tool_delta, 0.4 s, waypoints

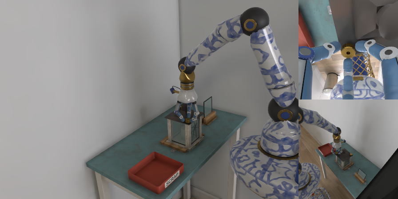R 133 602 1130, 0 100 -1, 98 0 22, 29, tips 0 -23 146, 20 11 147, -20 11 146. Base. Camera 773, -3 40 92, 100 7 0

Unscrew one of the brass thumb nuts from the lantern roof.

R500501503500500567491t500505501i495497500m504498501 B500500500
